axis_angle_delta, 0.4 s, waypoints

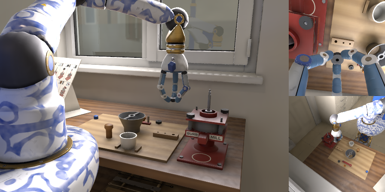R 508 -150 163, -1 1 -100, 31 95 0, 18, tips 0 -16 146, 15 9 146, -15 9 145. Camera -244 -387 352, 89 41 -23, 42 -91 0

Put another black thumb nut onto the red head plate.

position: 3.7 -6.7 -0.5; rotation: -0.01 -0.03 1.00 22.9; gripper: 0.3; thumb: 0.0 1.6 -0.8; index: -2.1 -1.1 -1.3; middle: 2.0 -1.2 -1.2
